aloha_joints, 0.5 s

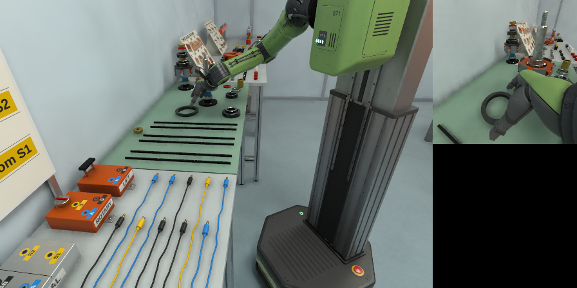R joints -21 56 118 -93 147, 376 -510 879, 54 -24 -81, -36 -93 4, 68, tips 15 -10 124, 15 103 124, 7 43 74, -10 40 66. Torso joints 706. Base. Camera 702 575 1303, -32 -80 -51, -92 40 -4
[-0.370, 0.984, 2.068, -1.629, 2.559, 0.71, 0.015, -0.010, 0.124, 0.015, 0.103, 0.124, 0.007, 0.043, 0.074, -0.010, 0.040, 0.066, 0.706, 0.000, 0.000, 0.000]

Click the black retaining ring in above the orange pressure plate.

[-0.375, 0.978, 2.015, -1.577, 2.570, 0.71, 0.015, -0.010, 0.124, 0.015, 0.103, 0.125, 0.007, 0.043, 0.074, -0.010, 0.040, 0.065, 0.706, 0.000, 0.000, 0.000]
